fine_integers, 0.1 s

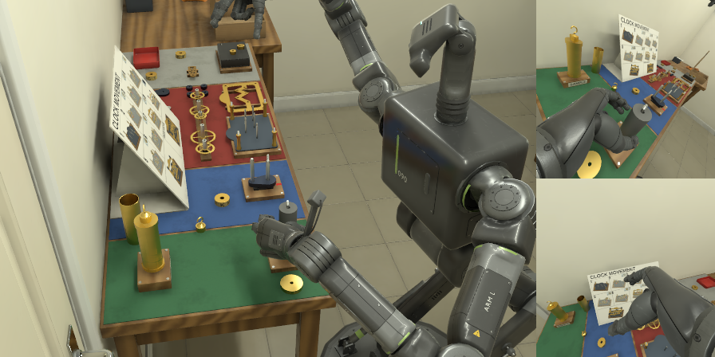R 345 -404 407, 54 41 -73, 71 -70 13, 91, tips 15 -6 125, 24 100 126, 6 101 125, -10 40 66, -21 39 59. L 388 -33 113, -54 -63 -56, -77 64 1, 52, tips 15 -13 124, 23 -80 126, 6 -80 125, -10 -40 63, -22 -40 57. Base. Camera 794 825 969, -31 -73 -61, -92 40 0
34519,-40384,40660,-25340,-11355,-10611,9090,1536,-559,12482,2353,9961,12624,600,10102,12523,-986,3998,6608,-2123,3869,5917,38751,-3302,11287,9381,-19970,4814,5212,1490,-1293,12443,2341,-8006,12582,603,-8004,12528,-979,-3976,6345,-2204,-4023,5700,0,0,0

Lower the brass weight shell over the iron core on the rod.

39241,-37938,40989,-25070,-13408,-9425,8571,1536,-359,12382,2364,9967,12525,600,9702,12523,-990,4009,6658,-2060,3838,5964,39748,-1977,14444,9378,-19983,4832,5416,1506,-1228,12443,2341,-8206,12582,603,-8204,12528,-983,-4047,6556,-2169,-3939,5878,3,7,3
